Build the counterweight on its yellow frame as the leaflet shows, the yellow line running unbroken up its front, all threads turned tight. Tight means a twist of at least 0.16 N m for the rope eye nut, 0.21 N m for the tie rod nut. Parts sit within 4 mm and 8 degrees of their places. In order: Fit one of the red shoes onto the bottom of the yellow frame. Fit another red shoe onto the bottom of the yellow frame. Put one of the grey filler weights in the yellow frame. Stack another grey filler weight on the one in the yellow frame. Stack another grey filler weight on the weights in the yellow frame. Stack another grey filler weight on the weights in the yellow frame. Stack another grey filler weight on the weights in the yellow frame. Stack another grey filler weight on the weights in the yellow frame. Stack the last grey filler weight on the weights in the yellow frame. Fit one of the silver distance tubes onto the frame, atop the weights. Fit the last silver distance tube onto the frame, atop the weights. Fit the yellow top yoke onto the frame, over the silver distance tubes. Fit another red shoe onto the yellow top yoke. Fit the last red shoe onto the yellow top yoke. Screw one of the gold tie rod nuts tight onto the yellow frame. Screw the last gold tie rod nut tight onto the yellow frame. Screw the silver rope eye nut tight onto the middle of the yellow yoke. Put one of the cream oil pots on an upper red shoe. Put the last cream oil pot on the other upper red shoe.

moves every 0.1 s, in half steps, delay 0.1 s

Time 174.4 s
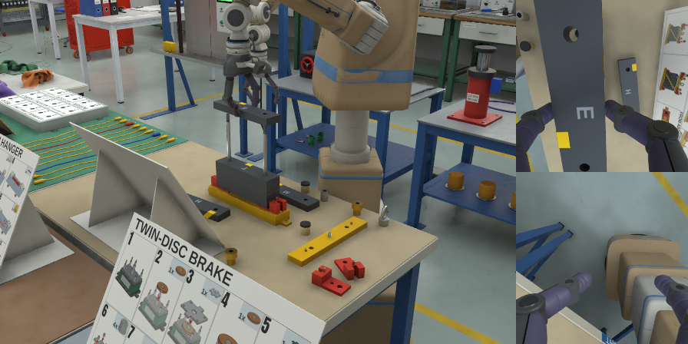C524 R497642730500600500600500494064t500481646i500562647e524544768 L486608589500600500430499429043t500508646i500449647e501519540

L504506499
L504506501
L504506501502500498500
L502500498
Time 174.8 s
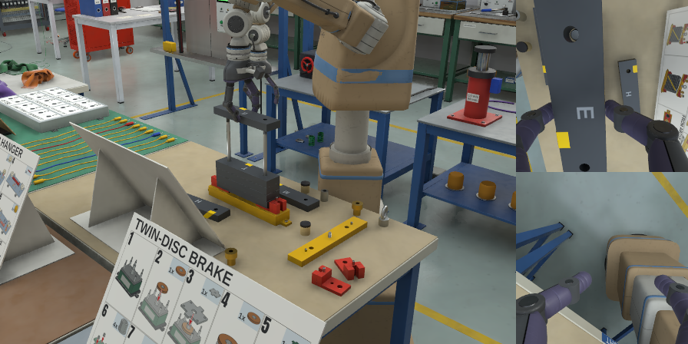C524 R497642730500600500600500494064t500481646i500562647e523544768 L486612589500600500430500429043t500508646i500449647e499521540

Le501498504
hold
hold
L504490501
L504494501
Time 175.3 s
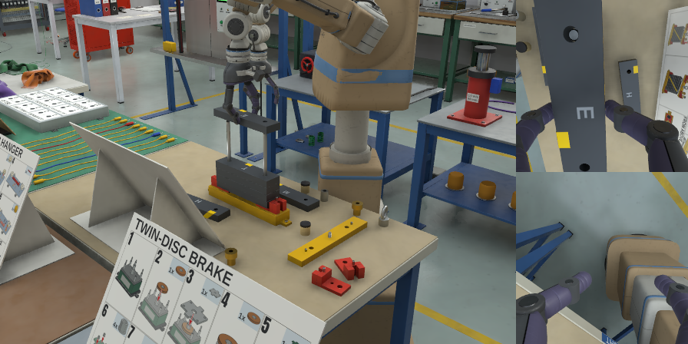C524 R497642730500600500600500494064t500481646i500562647e524544768 L486612588500600500430500429043t500508646i500449647e499521540

L502512500501500496500
L502534500501500494500e485526513
L502556498e479540514
L502568498e477550513
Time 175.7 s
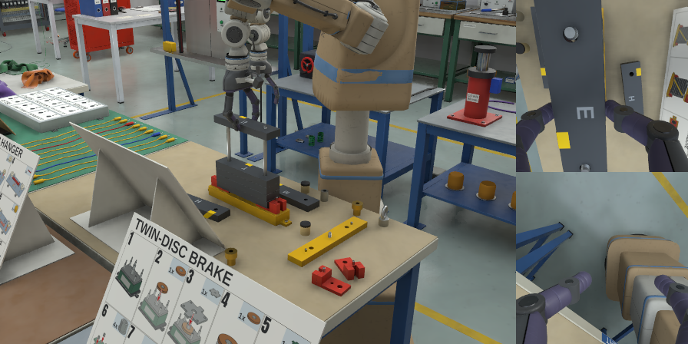C524 R497642730500600500600500494064t500481646i500562647e524544768 L485621589502600500430501429043t500508646i500449647e496527542

L502572498e479552514
L502572498t500472483e481554512
L504560499t500470481i500549489e486546509
L504544499e490538508
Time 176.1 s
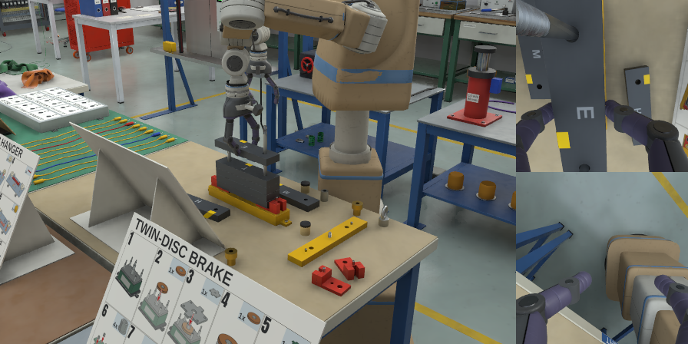C524 R497642730500600500600500494064t500481646i500562647e524544768 L485638588502600500430501429043t500508646i500449647e491538544

L502526498e495526505
L502514500e497518503
L502506500e499506504
L504504501e499502504
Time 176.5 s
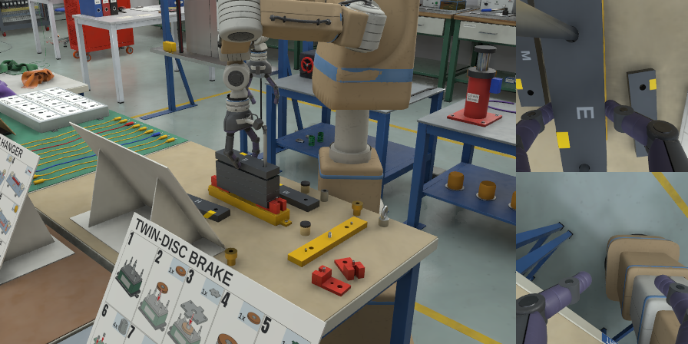C524 R497642730500600500600500494064t500481646i500562647e523544768 L485644588502600500430501429043t500508646i500449647e490542545

Le502500500
L502492498
L502492498
hold
